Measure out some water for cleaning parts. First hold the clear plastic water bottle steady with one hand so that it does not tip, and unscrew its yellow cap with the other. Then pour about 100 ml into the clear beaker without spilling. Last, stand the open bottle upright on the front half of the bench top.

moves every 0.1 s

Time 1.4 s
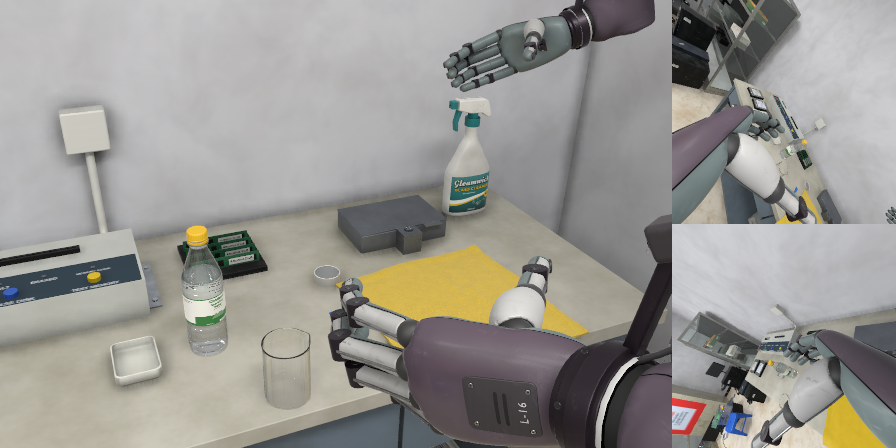C528 R559560490435520427433529568114t515476637i521609641m504609641r487610636l472611618e667516446 L522565348502519598598482502114t515524637i521391641m504391641r487390636l472389618e635532282

hold
R496504500 L497501505498500499500
R488510499500500501500 L491504514494500497500
R475521498500499503500 L480508529488499494500
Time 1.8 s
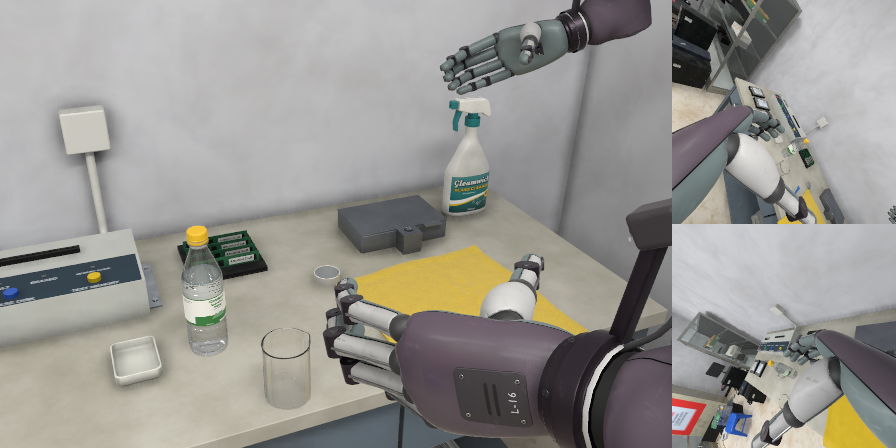C528 R557562489435520427432528568114t515476637i521609641m504609641r487610636l472611618e667516447 L520566350502523597598481502114t515524637i521391641m504391641r487390636l472389618e633531283

R462532498500499504500 L469512544482499491500
R452541498500499505500 L462516555479498490500
R448546497501499506500 L459519561479498492500
R447546496501499506500 L459520562482497495500
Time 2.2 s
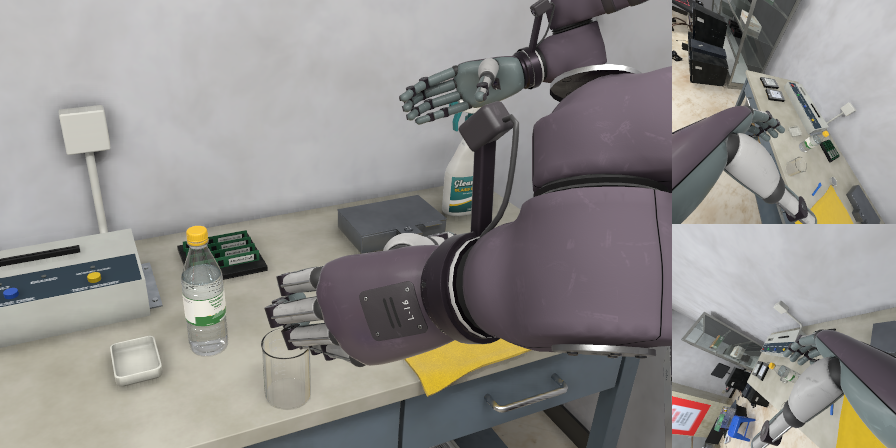C528 R541575489435516426429523567114t515476637i521609641m504609641r487610636l472611618e656518458 L508573368504545589595471510114t515524637i521391641m504391640r487390636l472389618e619519297

R448546496501499506500 L460520563485497498500
R448545496500500506500 L462521562488498500500
R449545496500500506500 L464522561491499502500
R451543496501500505500 L468522557496499504500
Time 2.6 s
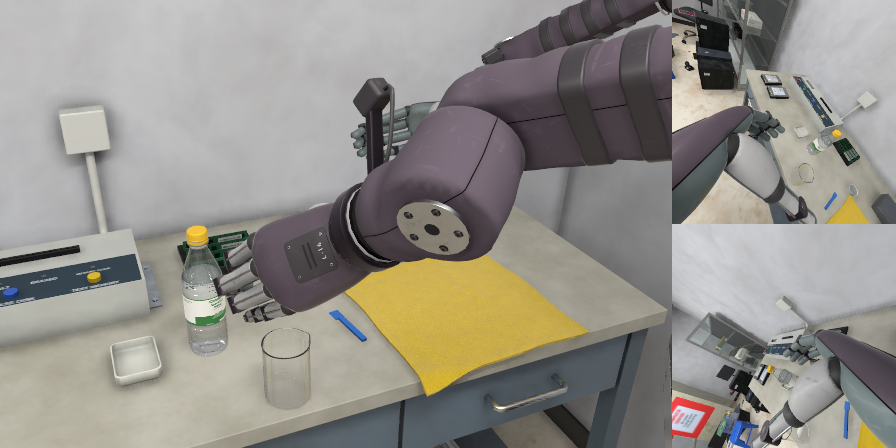C528 R522591487435512425427518566114t515476637i521609641m504609641r487610636l472611618e640526472 L494581389503558581595472516114t515524637i521391641m504391640r487390636l472389618e600516309

R453541496501500505500 L472520552500500506500
R453540496501500505500 L477518546503501506500
R452542496500500506500 L482516539505502506500
R450544496500499506500 L485517536508503505500
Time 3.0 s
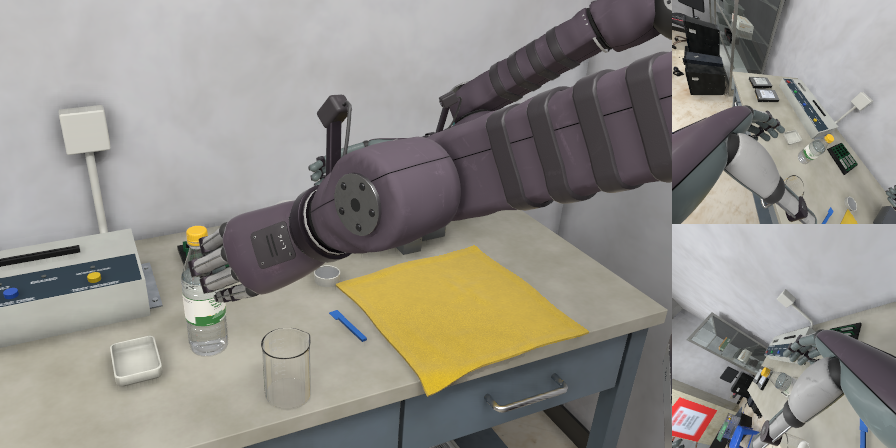C528 R506606486435509424425513565114t515476637i521609641m504609641r487610636l472611618e625538483 L485588406501556583597478513114t515524637i521391641m504391640r487390636l472389618e585518315

R448545496500499506500 L483522541513505506500e464508533
R448545496501499506500 L480527548518507507500
R447545496501500506500 L479532554523511507500
R447545496501500506500 L480533554526514507500
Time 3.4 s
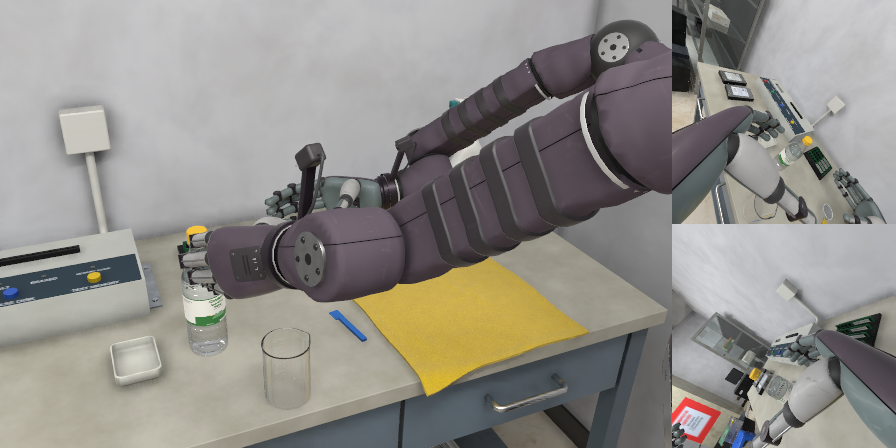C528 R487621485436505423423507564114t515476637i521609641m504609641r487610636l472611618e608557489 L479596424507538592599484499114t515524637i521391641m504391640r487390636l472389618e569522326

R447545496501500506500 L483533550527517506500
R449543496501500506500 L486530544526519505500
R456538496500500505500 L489525537523520505500
R464530496500500504500 L491520529518518505500
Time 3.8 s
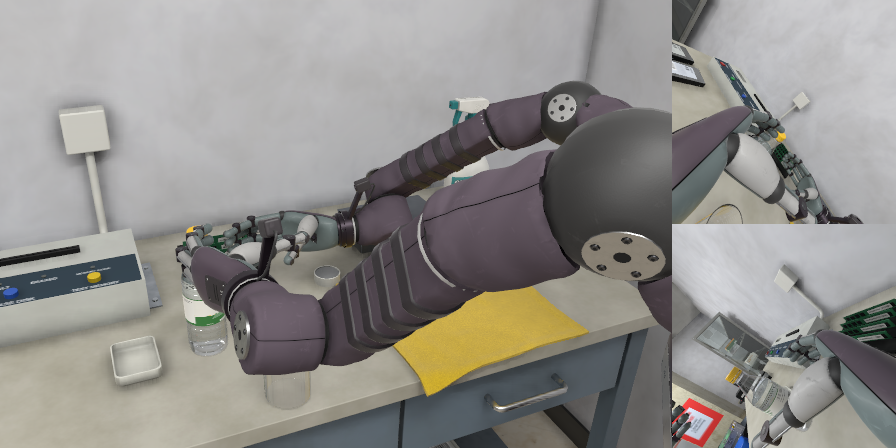C528 R470636484437501422422502563114t515476637i521609641m504609641r487610636l472611618e594579489 L475605440528511595596494473114t515524637i521391641m504391640r487390636l472389618e546541334

R476521498500500503500 L494514520513514504500
R485512499 L497508512508509503500
L498503505504505502500
R498501499
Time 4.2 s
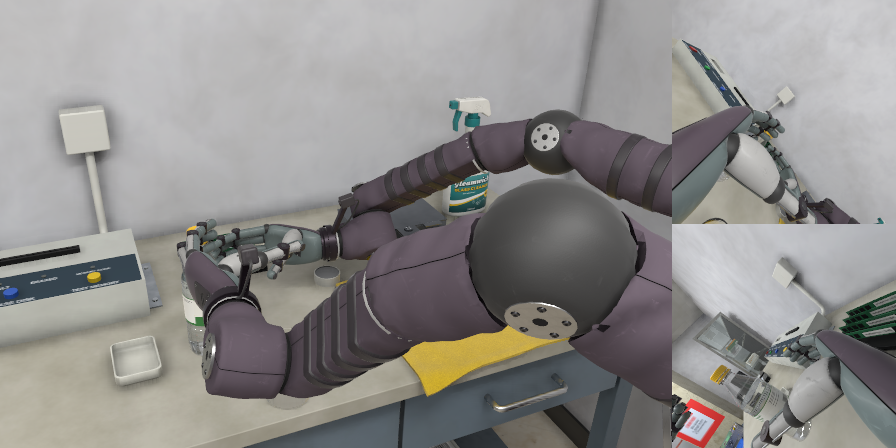C528 R465641483437500422422500563114t515476637i521609641m504609641r487610636l472611618e588590486 L474608444538504592592500462114t515524637i521391641m504391640r487390636l472389618e537553337

L500499500
hold
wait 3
R502498500 L502498499
R502497500
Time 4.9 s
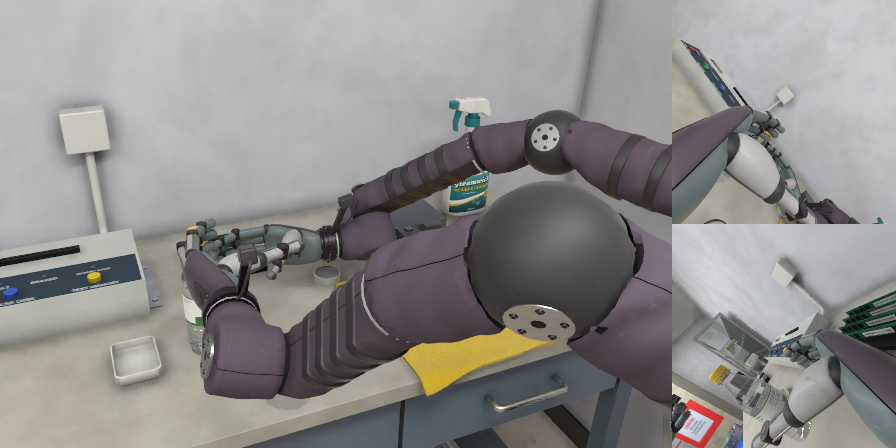C528 R465641483437500422422500563114t515476637i521609641m504609641r487610636l472611618e588590486 L474608444538504592592500462114t515524637i521391641m504391640r487390636l472389618e536553337

hold
hold
hold
R496501493t500502501i500498500m500498500r500498500l500498501
R491503486t500504502i500495500m500495500r500495500l500496502
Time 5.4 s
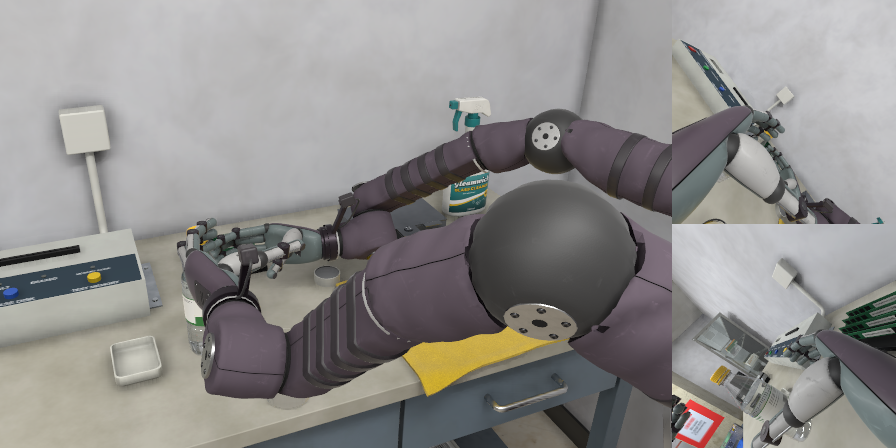C528 R465641483437500422422500563114t515476638i521609641m504609640r487610636l472611618e588590486 L474608444538504592592500462114t515524637i521391641m504391640r487390636l472389618e537553337

R484506475i500495500m500495500r500495500
R478507469t500505502i500495500m500495500r500495500l500492501
R474506464t500507501i500495500m500495500r500495500
R473503463500501501500i500495500m500495500r500495500l500495500
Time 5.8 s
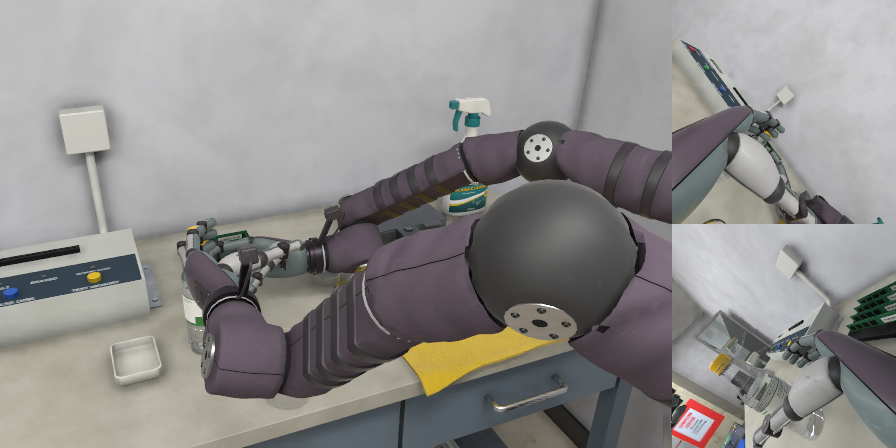C528 R457643474437500422422500563105t515482640i521602641m504602640r488603636l472601621e583594482 L474608444538504592592500462114t515524637i521391641m504391640r487390636l472389618e537553337

R473501463i500495500m500495500r500495500l500495500
R474500465i500495500m500495500r500495500l500495500
R477499469i500495500m500495500r500495500l500495500
R481499475i500495500m500495500r500495500l500495500
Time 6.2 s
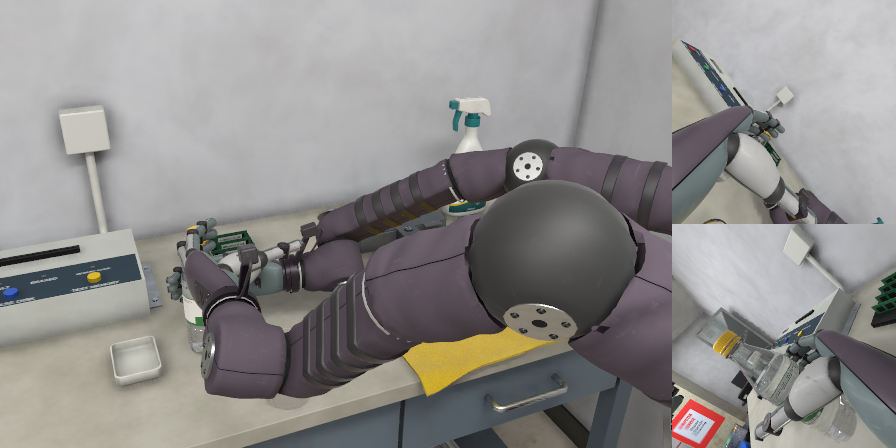C528 R448644462437500422422500563093t515487641i521595641m504596640r488596636l472595621e578598475 L474608444538504592592500462114t515524637i521391641m504391640r487390636l472389618e537553337

R486498481t500494499i500495500m500495500r500495500l500495500
R491498488i500495500m500495500r500495500l500495500
R496499493i500495500m500495500r500495500l500495500
Rt500499500i500495500m500495500r500495500l500495500
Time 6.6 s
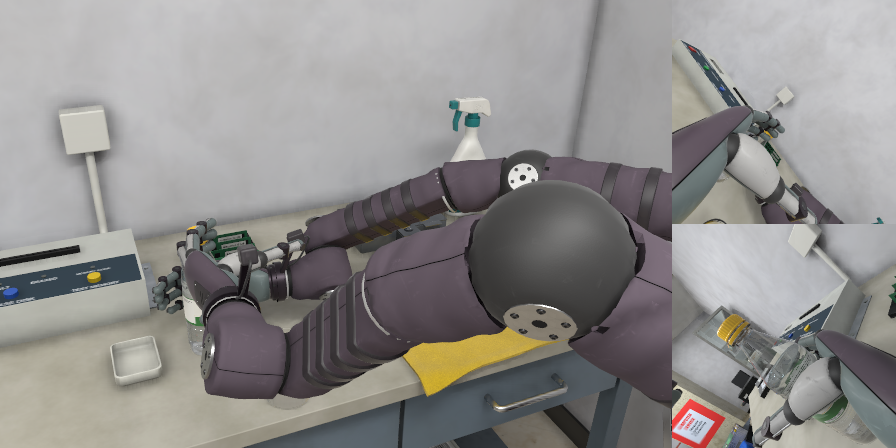C528 R444643457437500423423500563092t515481640i521589641m504589640r488590636l472588621e575600471 L474608444538504592592500462114t515524637i521391641m504391640r487390636l472389618e537553337

Ri500495500m500495500r500495500l500495500
Ri500495500m500495500r500495500l500495500
Ri500495500m500495500r500495500l500495500
Ri500495500m500495500r500495500l500495500
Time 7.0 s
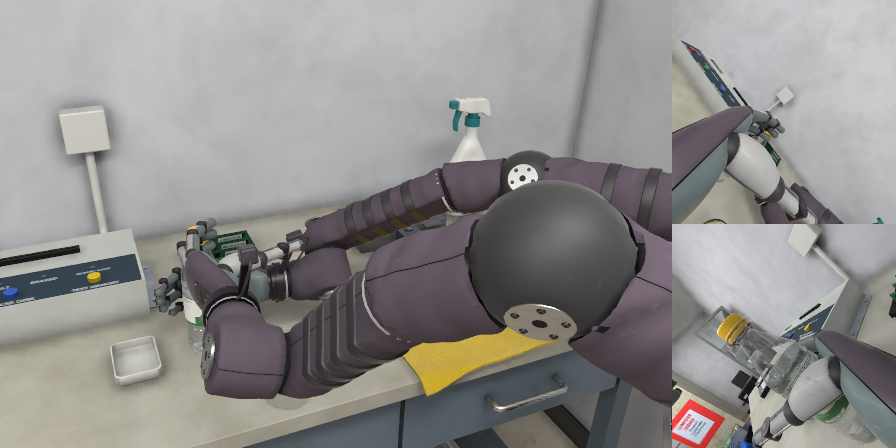C528 R444644456437500423423500563087t515481639i521582641m504583641r488583636l472582621e575600471 L474608444538504592592500462114t515524637i521391641m504391640r487390636l472389618e537553337

Ri500495500m500495500r500495500l500495500
Ri500495500m500495500r500495500l500495500
Ri500495500m500495500r500495500l500495500 Li499500500m500508500r500502500
Ri500495500m500495500r500495500l500495500 Li497500500m500533494r500525500l499510505
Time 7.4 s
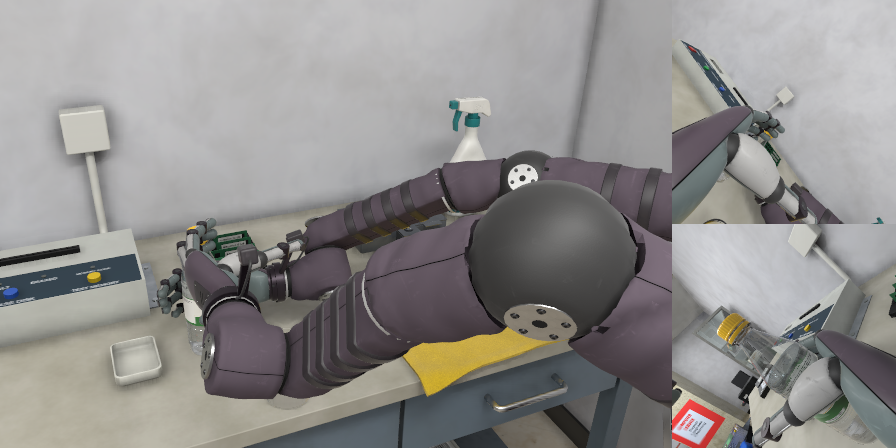C528 R444644457437500423423500563080t515481639i521576641m504576641r488577636l472575621e575600471 L474608444538504592592500462114t515524637i521391641m504393640r487390636l472389618e537553337

Ri500495500m500495500r500495500l500495500 Li495500500m501565467r501559483l499545506
Ri500495500m500495500r500495500l500495500 Li495500500m502560449r503569452l503576481
Ri500495500m500495500r500495500l500495500 Lm502534451r504546439l506564448
Ri500495500m500495500r500495500l500495500 Lr503517461l505529443
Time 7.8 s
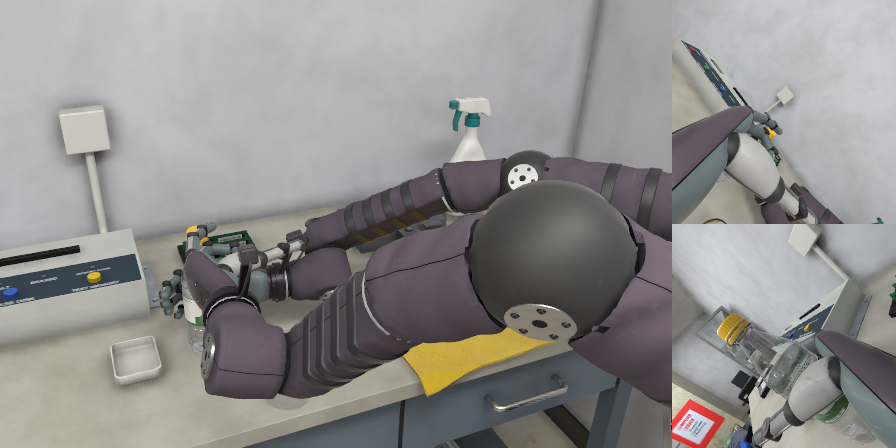C528 R444644457437500423423500563074t515481639i521569641m504570641r488570636l472569621e575600471 L474608444538504592592500462083t515525637i515391641m506463591r490465590l475467598e537553337

Ri500495500m500495500r500495500l500495500 Lm501502489r501503486l503502465
Ri500495500m500495500r500495500l500495500 Lr500500493l501498489
Ri500495500m500495500r500495500l501500500 Lr500500494l501499496
Ri500495500m500495500r500495500l500501500
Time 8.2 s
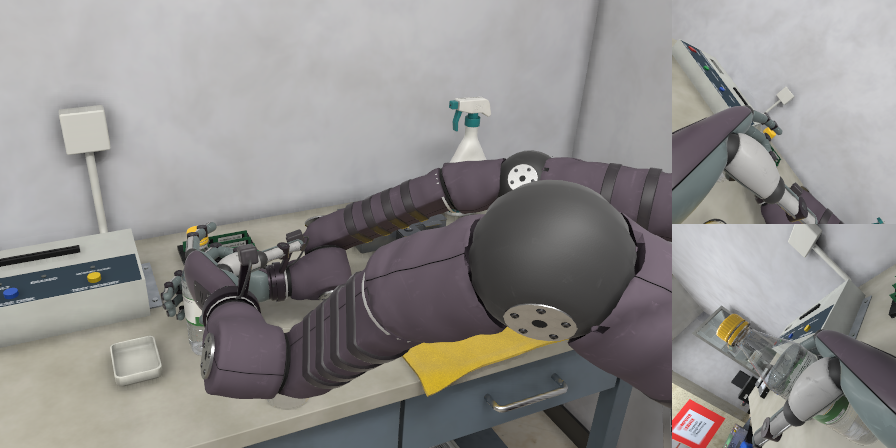C528 R444644457437500423423500563067t515481639i521563641m504563641r488564636l473564621e575600471 L474608444538504592592500462082t515525637i515391641m507465580r491468571l478469564e537553337

Ri500495500m500495500r500495500 Lt500495502i500506500
Ri500495500m500495500r500495500 Lt500489502i500512500
Ri500495500m500495500r500495500 Lt500489502i500512500
Ri500501500m500495500r500495500 Lt500487500i500512500
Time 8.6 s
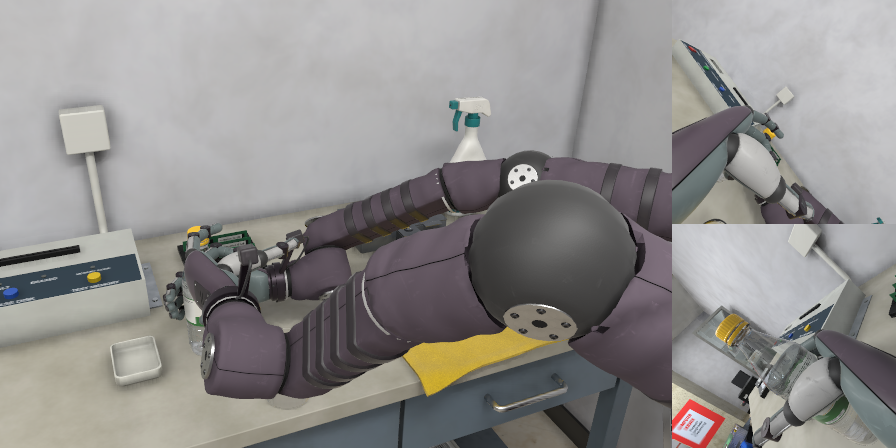C528 R444644457437500423423500563061t515481639i521557641m504557641r488557636l472565621e575600471 L474608444538504592592500462066t515514640i515402641m507465580r491468570l478468563e537553337

Rm500495500r500495500 Lt500488500i500512500
Rm500495500r500495500 Lt500488500i500512500
Rm500495500r500495500 Lt500488500i500512500
Rm500495500r500495500 Lt500490500i500510499m500500499r500500499l500500499
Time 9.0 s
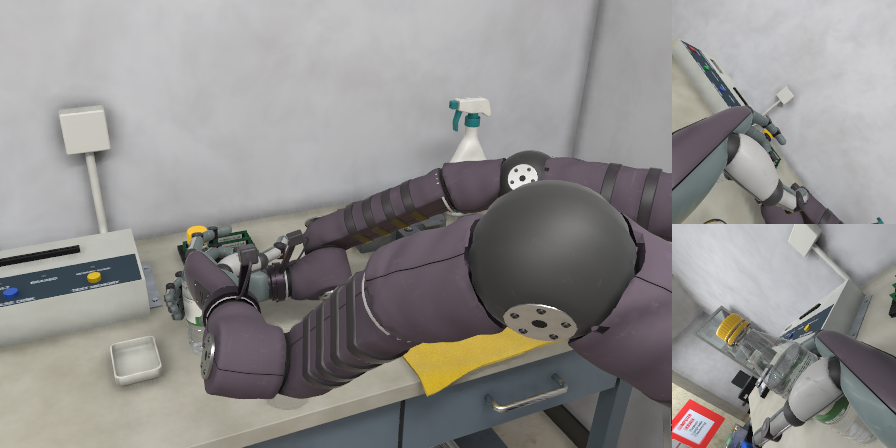C528 R444644457437500423423500563059t515481639i521559641m504550641r488551636l472565621e575600471 L474608444538504592592500462043t515499640i515417641m507465580r491468570l478468563e537553337

Rt500501501i500499500m500498500r500498500 Lt500497500i500504500m499500500r499500500l499500500
Rt500518504i500491497m500497498r500498499l500499500 Lt500497500i500506499m499500500l499500500
Rt500537505i499483493m500493495r500496498l500498500 Lt501482499i502520496m500500497r500499497l500499498
Rt501548502i498478490m500490494r501494497l500497499 Lt500498500i500504500m501500500r501500500l501500500
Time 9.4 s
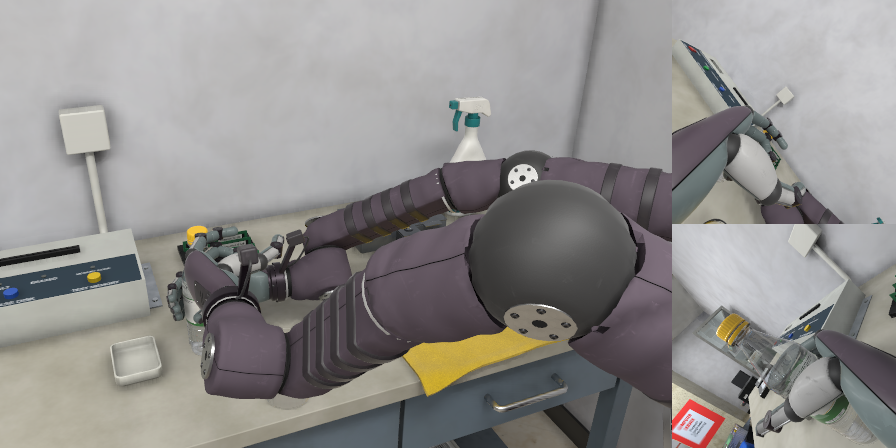C528 R444644457437500423423500563036t516497643i521552638m504545638r488548635l472564621e575600471 L474608444538504592592500462028t515490640i515430639m506465579r491468569l477468562e537553337

Rt501534500m500493496r501496498 Lt500505500i500492502
Rt500523497i499484493m500496498r501496499l500498500 Lm500500502
Rt500519497i500486495m500499500r500497499
Rr500496499l500500501
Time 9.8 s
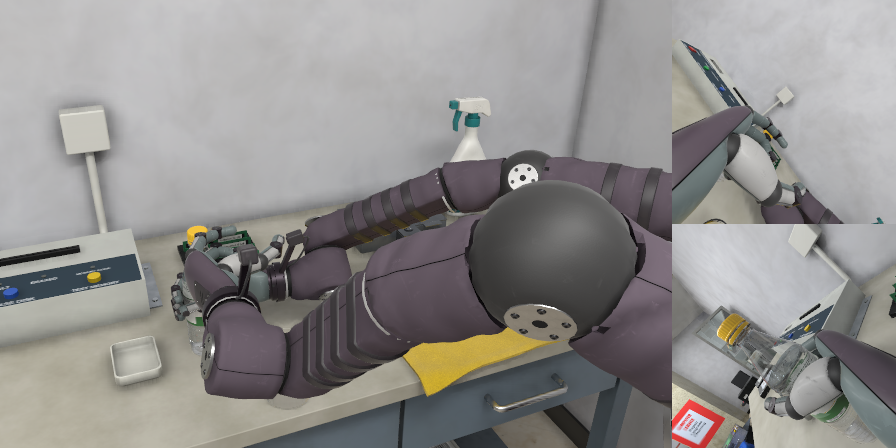C528 R444643456437500423423500563007t517519642i520545634m504538635r488544634l472562620e575600471 L474608444538504592592500462036t515494640i515422641m507465579r492468570l478468562e537553337

Ri499489497l500499500
hold
R502498500
R503492500
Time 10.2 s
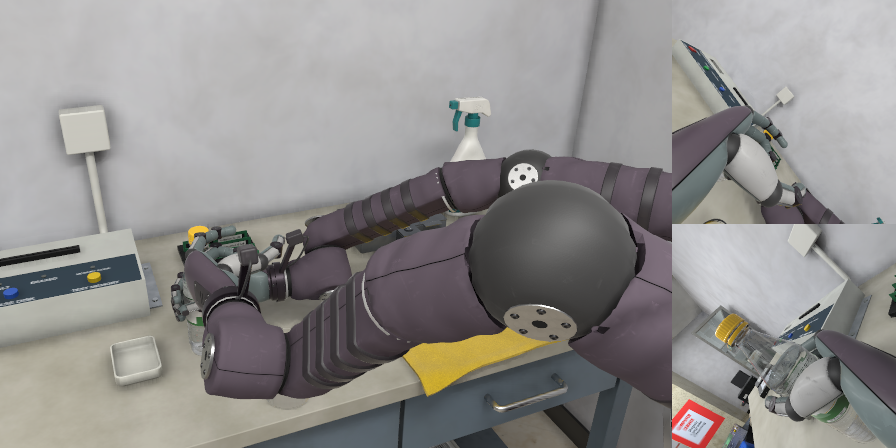C528 R444644456437500423423500563007t517520642i521546636m504538635r488543634l472561620e575600471 L474608444538504592592500462036t515495640i515422641m506465580r492468570l478468562e537553337

R506486500501499501500
R519480501501496501500t499514499i498490496m500499500l501500500
R535479501501493500500
R550484502500490500500e521462523 L501501505500503500500
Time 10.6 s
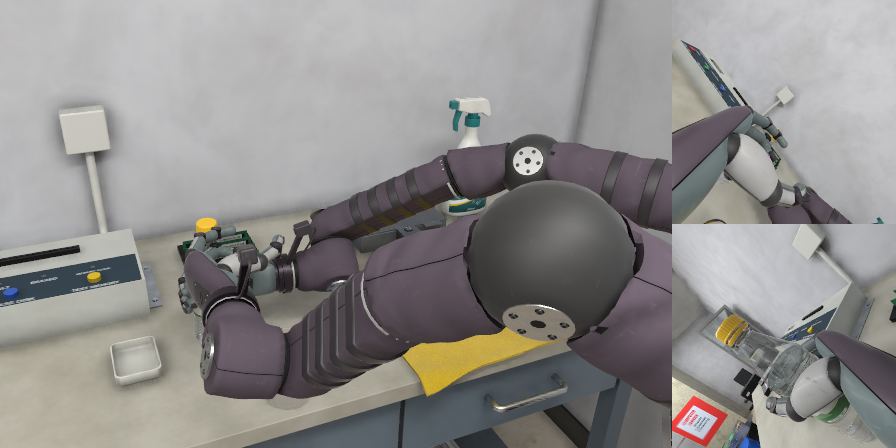C528 R449639457439500421421499561007t515519642i520546636m504538635r488544634l472562620e578593475 L474608444538504592592500462036t515495640i515422641m506465580r492468570l478468562e537553337

R558491502500489500500m500501501r501498499l500498500 L499504513500507500500
R560497502501489500500 L498508524500513500500
R558500502501489500500 L499512532500518500500
R548507501501490500500t500515499i500491497m500499499r500497499 L503514537500521500500
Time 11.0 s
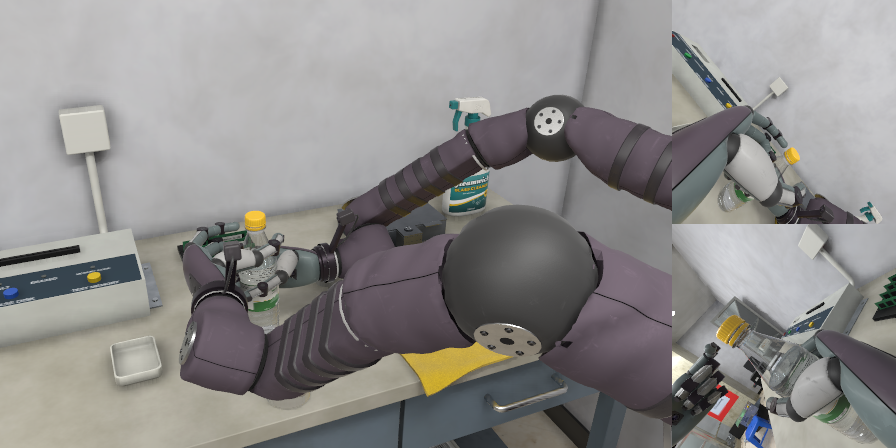C528 R469638457448500414414500552008t515519642i519546636m504539636r489543634l472561621e587582484 L474610451550504587587500450036t515495640i515422641m506465580r492468570l478468562e532561342

R537513501500492500500 L506515537500522500500
R522516500 L510514533500520500500
R511513500t501516498m500501500r500498500 L512512527500518500500
R504507498 L512508519500514500500
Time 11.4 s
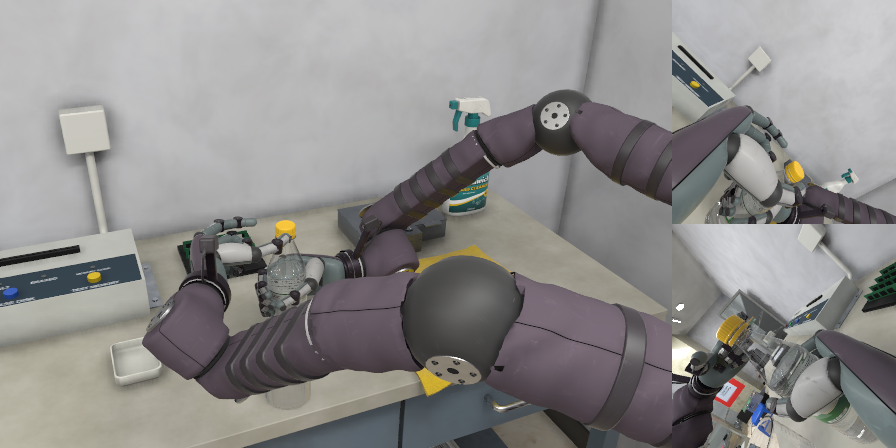C528 R478643458454499411411500546008t514519642i520546637m504538635r488543634l472561621e590582487 L478615462570504571572500430036t515495640i515422641m506465580r492468570l478468562e528579355

R502502499501499500500i499492497m500499499r500500501l500499500 L509505512500509500500
L506502505
R501500499
Ri500490497m500502502r500499499 L502499499501501500500
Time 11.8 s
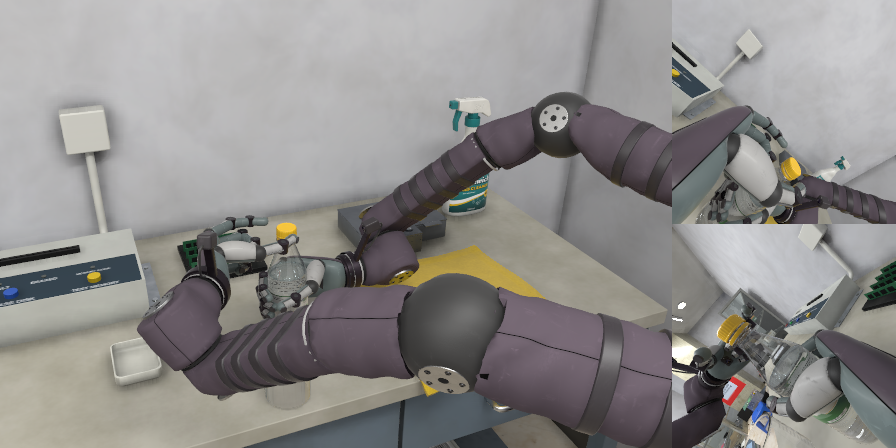C528 R479643457455500411411499545006t515521642i519547637m504538634r488545635l472561621e590583487 L480617465575504566566500425036t515495640i515422641m506465580r492468570l478468562e528585360

hold
hold
Ri499490496m501498499r500498499l501499500
hold
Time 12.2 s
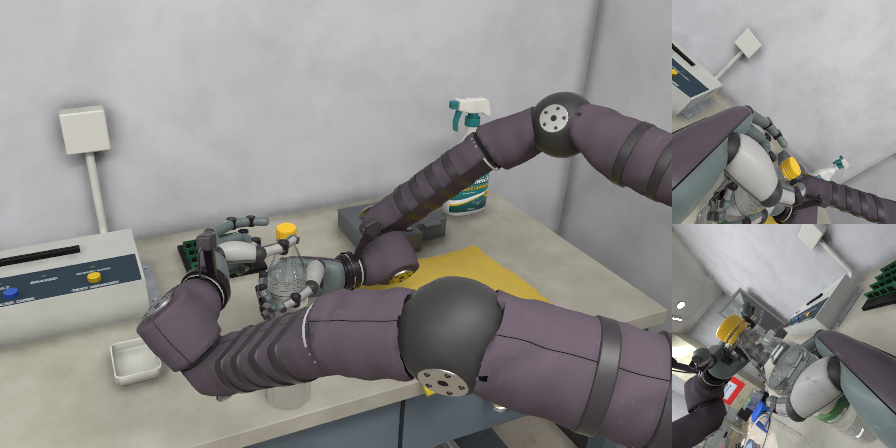C528 R479643457455500411411500545007t516521642i521548638m504539636r488544635l472561621e590583486 L480617465576503565565500424036t515495640i515422641m506465580r492468570l478468562e528586361

hold
Ri499490496m500501501r501498499
Rm499502501l500497499
Rr501497499l500499500
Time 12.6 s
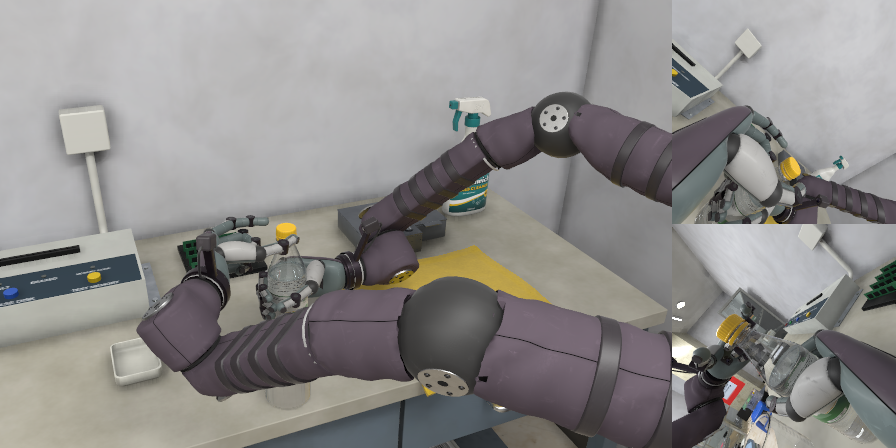C528 R479643457455500411411500545007t516521642i520547637m505539636r488544634l472561621e590583486 L480617465576503565565500424036t515495640i515422641m506465580r492468570l478468562e528586361

Ri499491497m500498498
hold
hold
Ri499490496m500502501 L503499500t500495500i500505500
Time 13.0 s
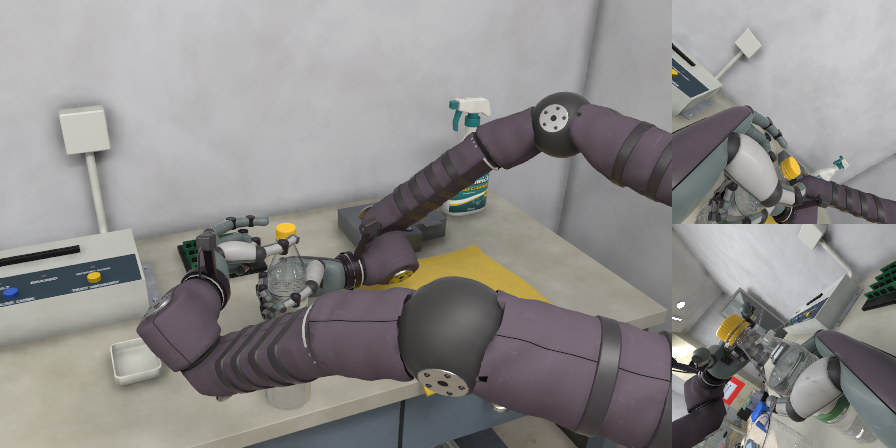C528 R479643457455500411411500545006t516521642i520547637m505537634r489544634l472561621e590583486 L480617465576503565565500424036t515495640i515422641m506465580r492468570l478468562e528586361

L506500501
L510502503i500506500
Rm500498499r500498499 L512503505i500506500
L513502507i500506500
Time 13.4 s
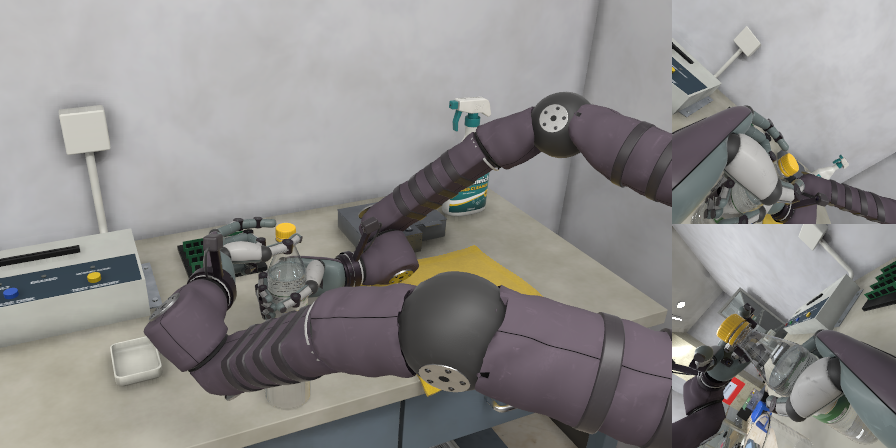C528 R479643457455500411411499545007t516521642i519547637m505539635r488544634l472561621e590583486 L482618466576503565565500424028t515490640i515429641m506465580r492468570l478468562e529584360

L512500508499499500500t500499500i500506500
Rm500501501l501498499 L510499507t500498500i500506500
L508499504t500497500i500506500
L505500502500500500500t500496500i500506500
